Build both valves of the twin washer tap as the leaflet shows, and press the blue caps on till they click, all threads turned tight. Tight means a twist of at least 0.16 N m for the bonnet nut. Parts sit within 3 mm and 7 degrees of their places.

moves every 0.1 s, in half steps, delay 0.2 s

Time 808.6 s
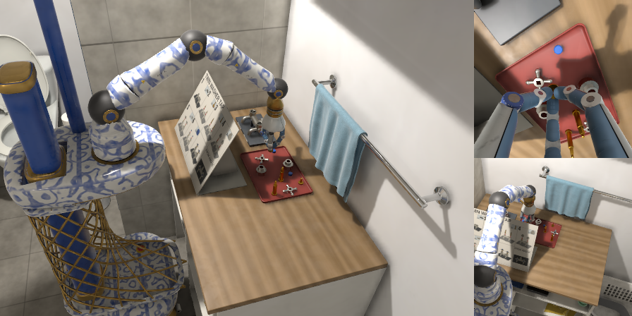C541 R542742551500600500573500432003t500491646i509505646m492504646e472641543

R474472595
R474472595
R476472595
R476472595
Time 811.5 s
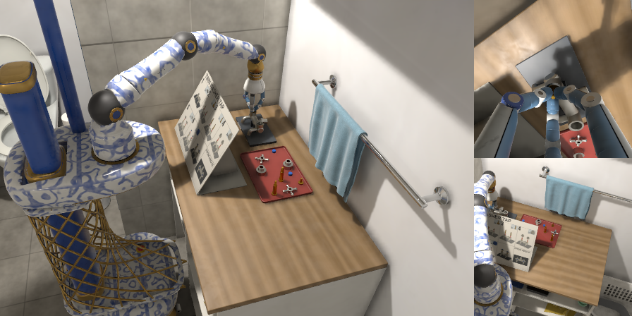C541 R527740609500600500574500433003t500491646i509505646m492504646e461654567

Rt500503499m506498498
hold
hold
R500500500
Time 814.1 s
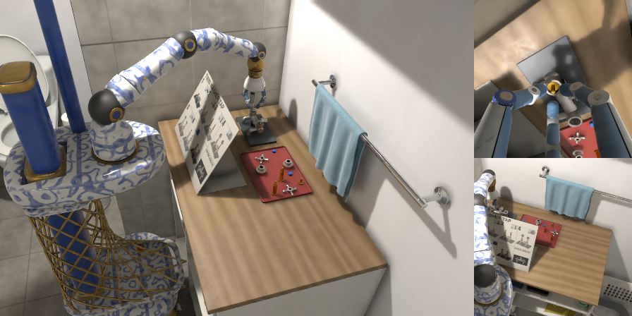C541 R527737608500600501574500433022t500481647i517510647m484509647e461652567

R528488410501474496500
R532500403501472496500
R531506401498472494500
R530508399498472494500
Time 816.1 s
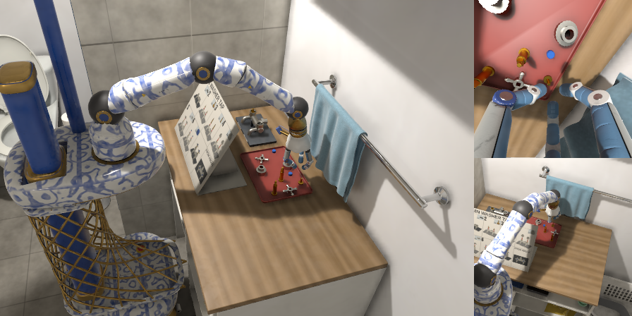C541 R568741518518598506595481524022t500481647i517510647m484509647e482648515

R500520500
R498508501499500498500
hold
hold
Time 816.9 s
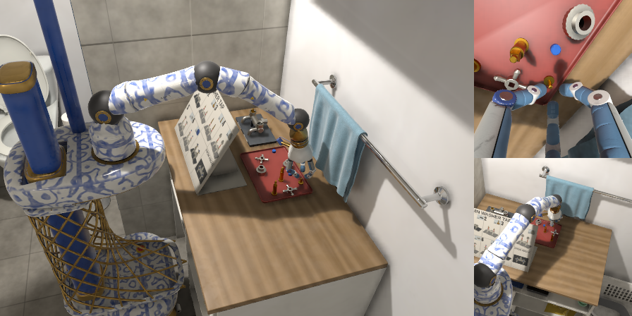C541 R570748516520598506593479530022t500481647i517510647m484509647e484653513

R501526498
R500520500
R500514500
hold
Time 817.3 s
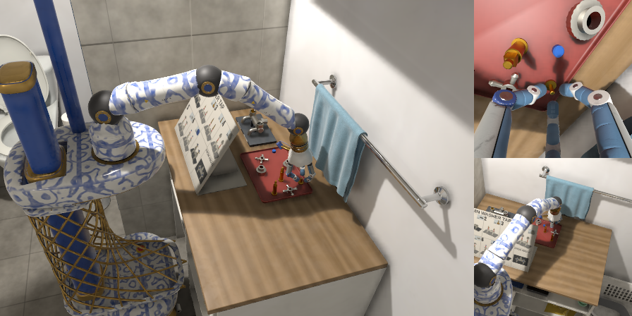C541 R571754515520598506593479529022t500481647i517510647m484509647e486657513

hold
hold
Rt500505500i495497500m505497500
hold
Rt500505500i495497500m505497500
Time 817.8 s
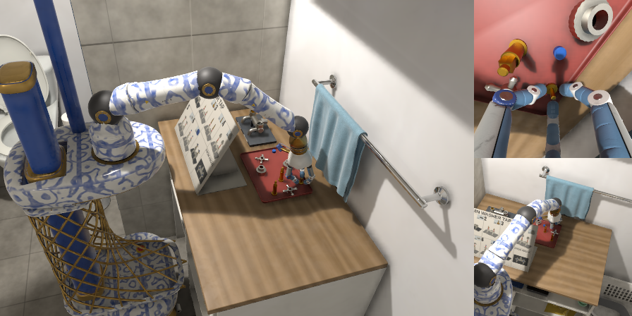C541 R571755515520598506593479529022t500481647i517510647m484509647e486658513

Rt500505500i495497500m505497500
Rt500503499i496498498m504498498
Rt500506497i492495496m508496496
Rt500501499i498499499m502499499
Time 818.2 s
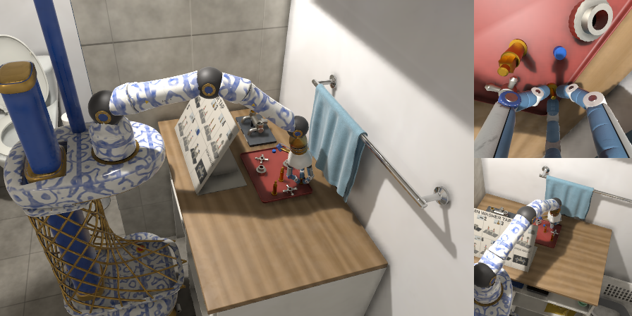C541 R571755515520598506593479529010t500487647i511507647m489506647e486658513

Rt500504499i495497498m505497498
Rt500505498i494496497m506496497
hold
Rm506497497
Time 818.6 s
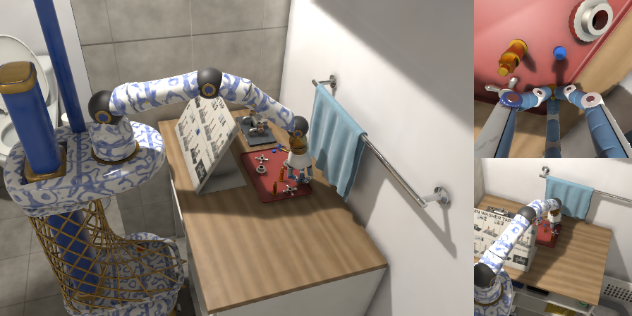C541 R571755515520598506593479529005t500489646i509505646m491505646e486658513

hold
hold
R500484500
R500464500
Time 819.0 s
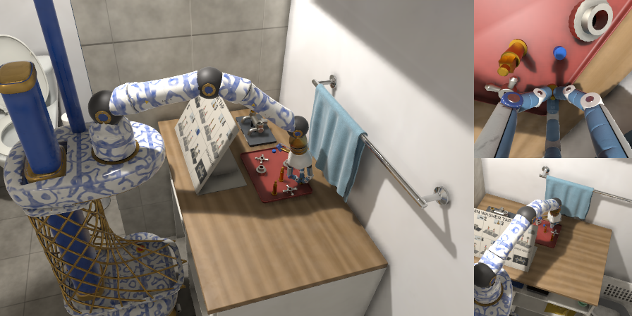C541 R571755515520598506593479529003t500490646i508505646m492504646e486658513

R497446503
R492436507499500502500
R471432521
R447440541499500504500
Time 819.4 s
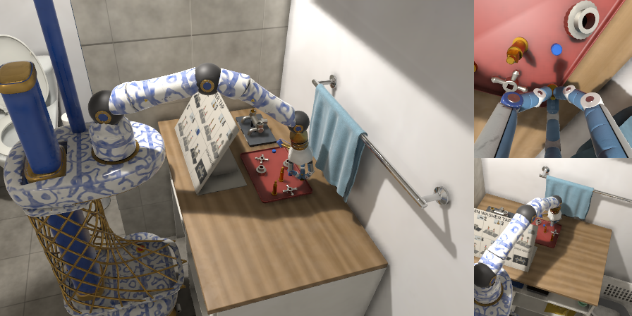C541 R570749516520598506593479529003t500490646i508505646m492504646e485653513

R432458558
R429478569497500505500
R436488580498500507500
R445490589
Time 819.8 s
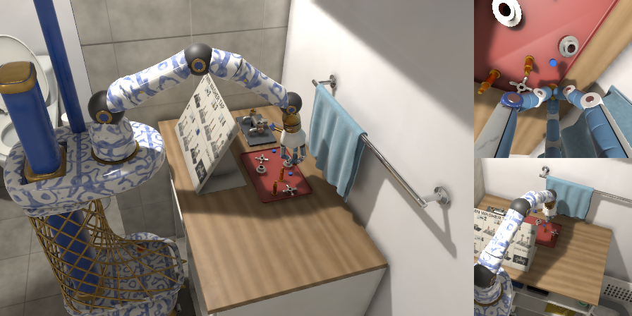C541 R560737524519598505594481530003t500490646i508505646m492504646e477639518

R455490595499500504500e474484560
R460490597497500505500e477492561
R465490600497500505500
R469490599499500504500
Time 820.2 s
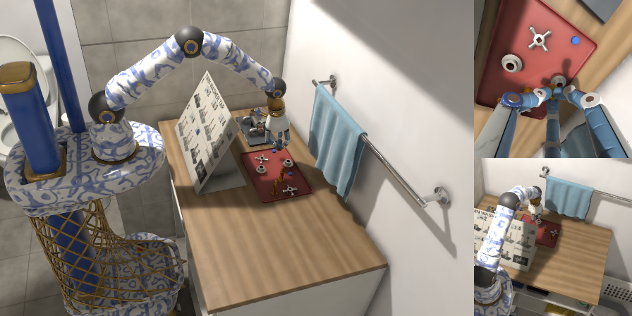C541 R548734542516599504594484530003t500490646i508505646m492504646e470631529

R469490599499500504500
R466490598499500504500
R468492595499500504500
R472496590499500504500
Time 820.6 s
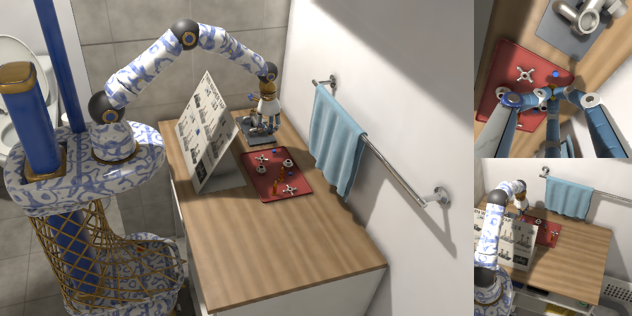C541 R541732563513599503595487530003t500490646i508505646m492504646e466631540

R477506576
R480512558501500502500
R488518531
R497520509
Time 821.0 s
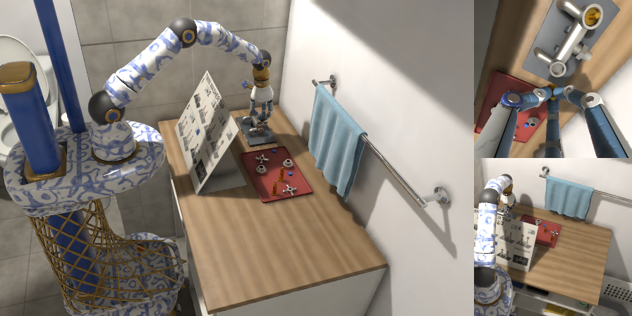C541 R535732582510600502595490530003t500490646i508505646m492504646e463635550

R498516501
hold
hold
hold
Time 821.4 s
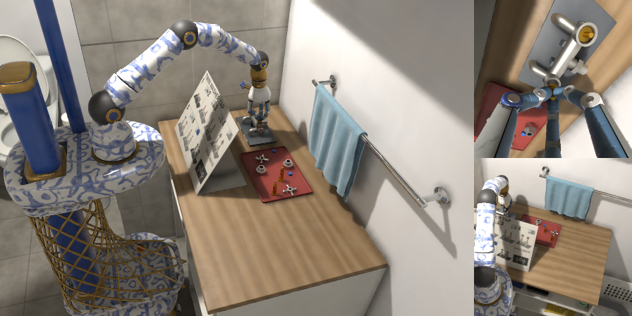C541 R533736586509600502595491530003t500490646i508505646m492504646e464637552

hold
R502502499
R502506501
R502510501
R500510500
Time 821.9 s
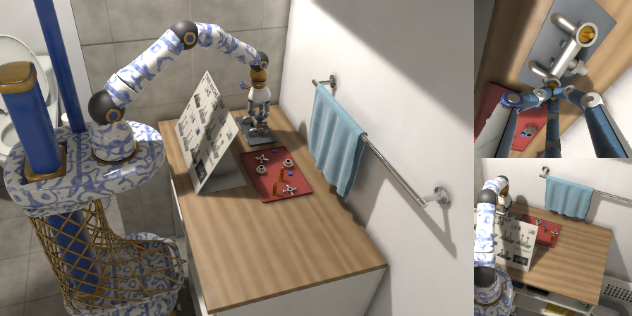C541 R533736587509600502595491530003t500490646i508505646m492504646e464637552

R499510498
R499510498
R500510500
R500510500
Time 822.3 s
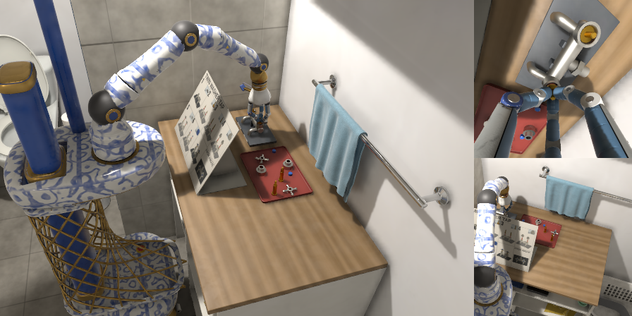C541 R534738587509600502595491530003t500490646i508505646m492504646e464638552

R500510500
R499510498
R499508498
R500510500
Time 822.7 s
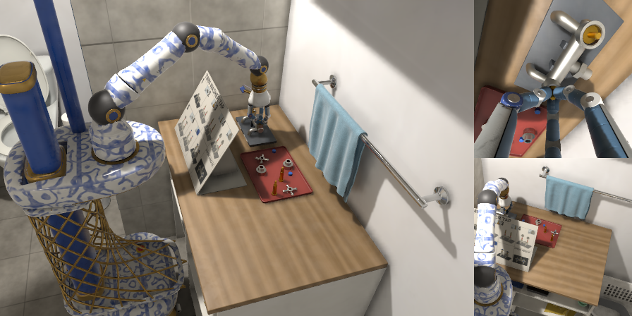C541 R534741587509600502595491530003t500490646i508505646m492504646e465640553

R500498500
hold
hold
hold
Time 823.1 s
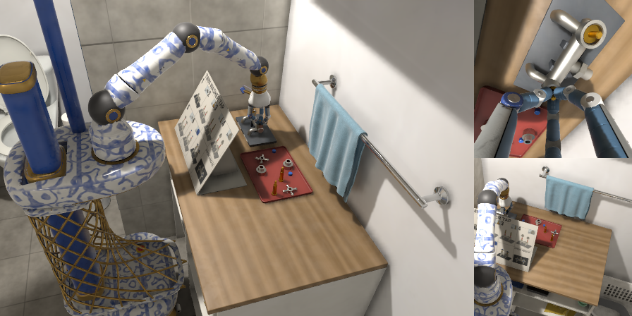C541 R534741587509600502595491530003t500490646i508505646m492505646e465640553

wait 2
Rt500502499i497498498m503498498
Rt500501500i499500500m501500500
Rt500499500i501500500m499501500
Rt500498500i502501500m498501500
Rt500497500
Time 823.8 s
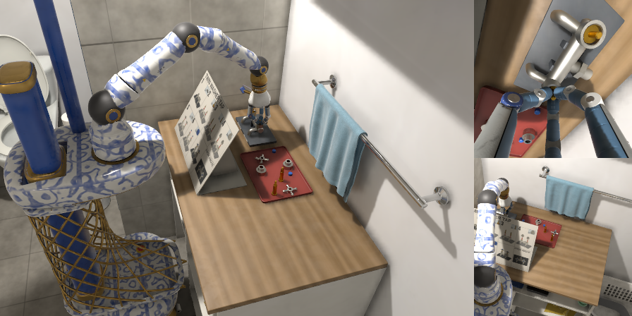C541 R534741587509600502595491530003t500490646i509505646m492505646e465640553

Rt500496500i503501500m497501500
Rt500488501i508504500m492504500
Rt500485501i508505500m491505500
Rt500485502i508504501
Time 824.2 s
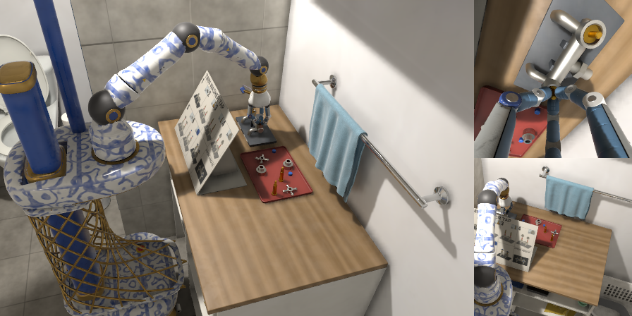C541 R534741587509600502595491530007t500489645i510506646m490506646e465640553

Rt500495501
Rt500502501i502501501
Rt500504500
hold
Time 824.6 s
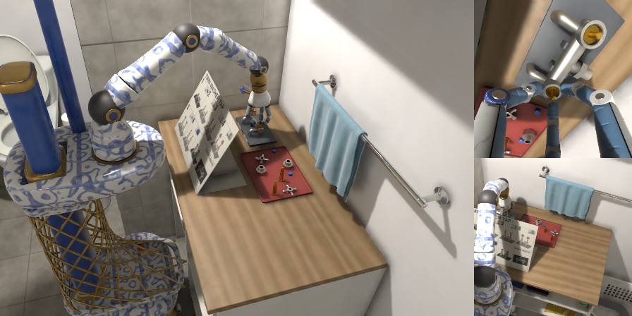C541 R534741587509600502595491530029t500474646i518511646m482510646e465640553

R500498500
R500492500
R500482500
R501470496
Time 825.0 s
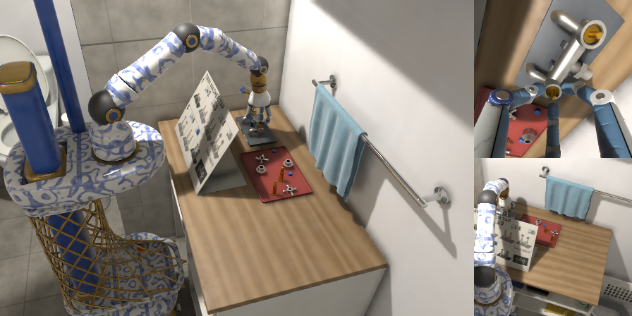C541 R534741587509600502595491530028t500478647i519511647m481511646e465640553

R502458487498500501500
R509458466499500502500
R518468440499500504500
R524484418499500504500
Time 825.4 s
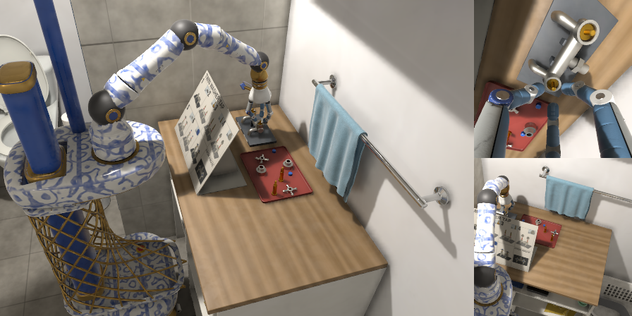C541 R534735585509600502595491530028t500478646i519511647m481511646e464637551

R526494407499500504500
R526502405
R528504404499500502500
R528506404499500504500
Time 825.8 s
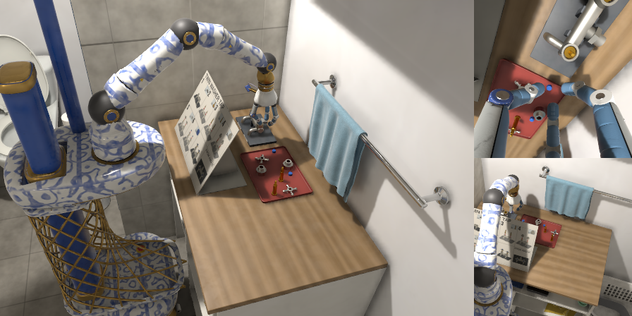C541 R538731569506600501595493530028t500478646i519511647m481511646e466633543

R526506405497500505500
R526506405
R526506405499500502500
R526508407499500504500
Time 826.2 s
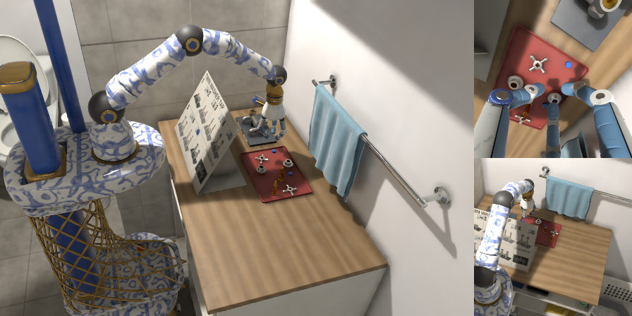C541 R543732551504600501595496530028t500478646i519511647m481511646e471634533

R526508411499500504500
R521512423499500502500
R515518439
R511524461498500501500
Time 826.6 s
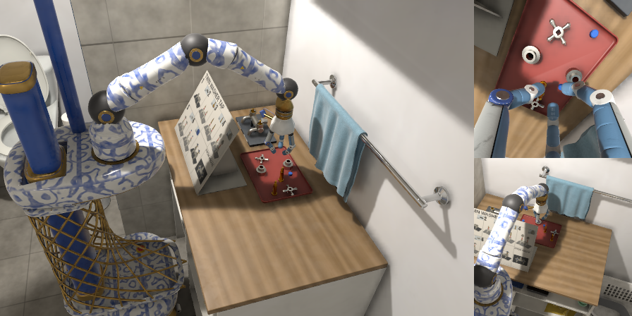C541 R550733529501600500595499530028t500478646i519511647m481511646e476637523

R505524482
R501518496
hold
hold
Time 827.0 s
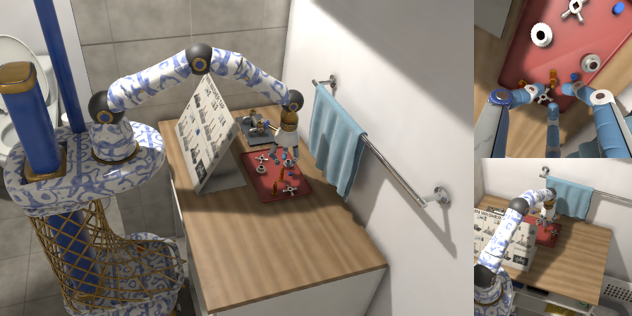C541 R552738519500600499595500530028t500478646i519511647m481511646e479642519

hold
R500510500
R502524499
R502536499
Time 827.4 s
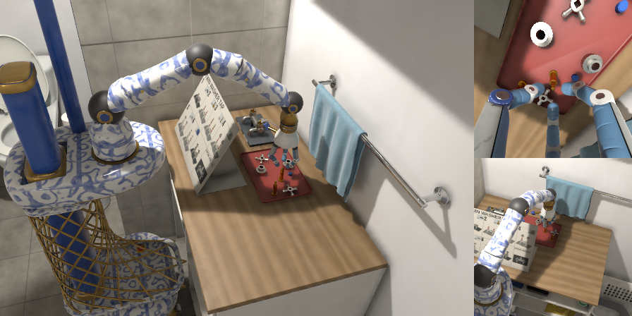C541 R552739519500600499595500530028t500478646i519511647m481511646e479642519

R500542500
R499540498
R499534498
R500524500
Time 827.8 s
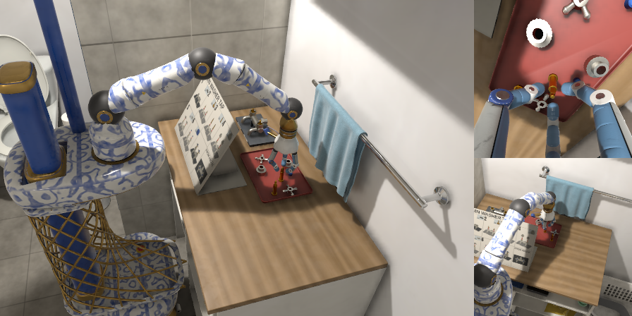C541 R552746519500600499595500530028t500478646i519511647m481511646e481646519

R498516501
R498508501
hold
hold
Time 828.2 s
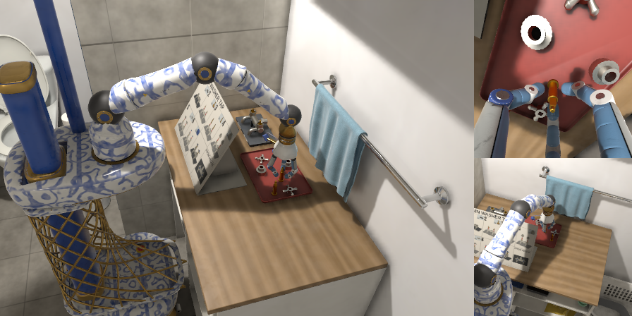C541 R552752519500600499595500530028t500478646i519511647m481511646e482649519

Rt500503500i497498499m501499500
Rt500508500i495497499m506496500
Rt500505500m508495500
Rt500505500i496498500m504498500
Rt500504500i496498500m504498500
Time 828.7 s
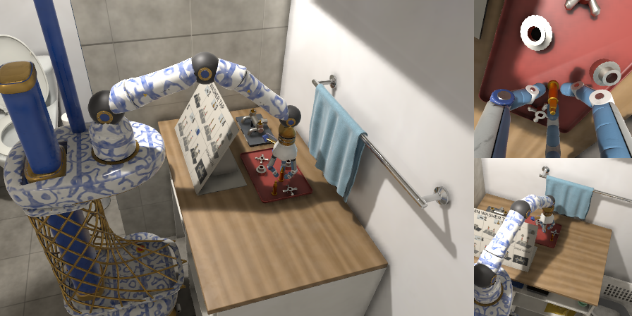C541 R552752519500600499595500530024t500481647i517510647m482510646e482649519

Ri496498500
Rt500502499i497498499m503498499
Rt500505497i494496496m507496496
R500498500i494496496m508495496
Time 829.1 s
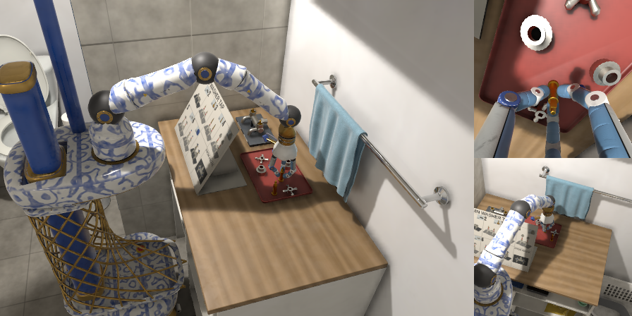C541 R552752519500600499595500530012t500486647i513507646m488507647e482649519

R500488500t500506498i493496497m508495496
R501476502i494497497
R496466516500502500500
R490462536500506500500
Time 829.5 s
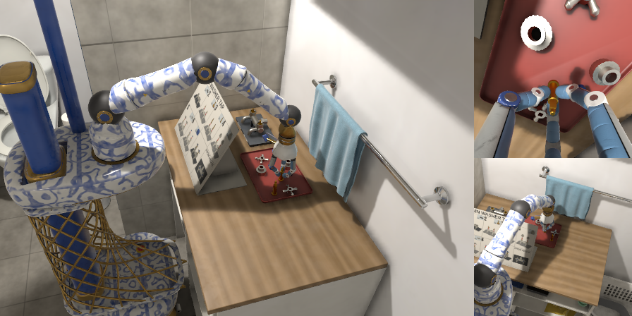C541 R552751519500600499595500530010t500487646i512506646m489506646e482648519

R483462561500510500500t500506497
R477464578500510500500i492496496m509495495
R474468589500510500500t500507496i491495495m510494494
R474470595501512502500
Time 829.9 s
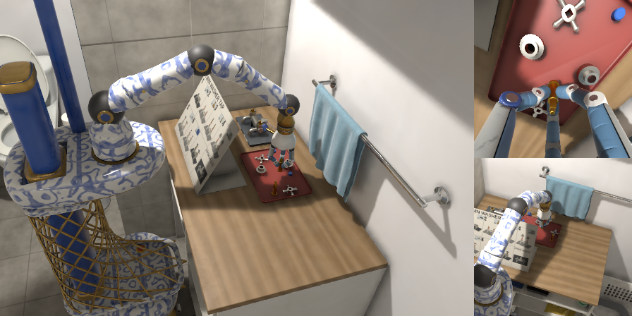C541 R550744527500600499597500526010t500487646i511507646m489506646e479643523

R473470598501512502500t500507496
R472470596500512500500
R472472596500512500500
R473472598500512500500
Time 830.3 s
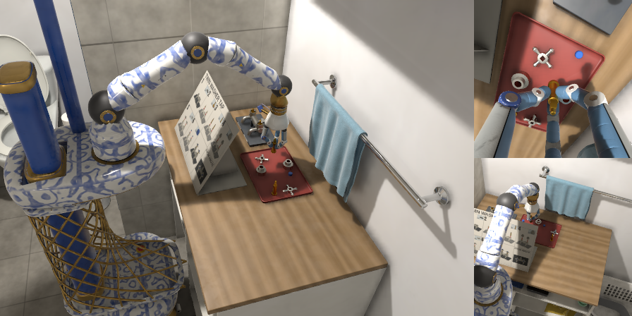C541 R545737547500600499598500518009t500488646i511507646m489506646e474638533

R473472598500510500500
R472472596502510499500
R472472596502512499500
R472472596500512500500
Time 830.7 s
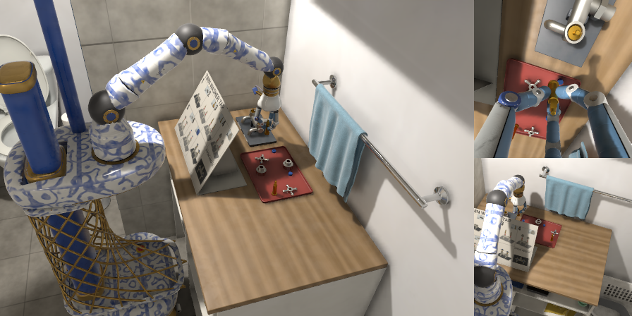C541 R539731568500600499600500510009t500488646i511507646m489506646e468637544

R472472596500512500500
R472474596500512500500
R474480593500510500500
R476490588502510499500
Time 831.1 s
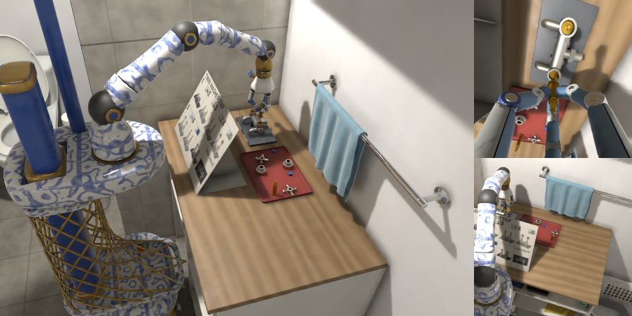C541 R533725588500600499600500500009t500488646i511507646m489506646e464639553

R481512564502508501500
R489530539500506500500
R495534518500504500500
R497526505
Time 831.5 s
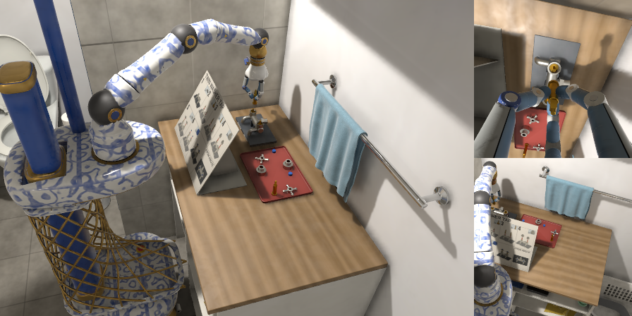C541 R528723606500600499600500493009t500488646i511507646m489506646e462646561

R499514498
hold
R500500500
hold
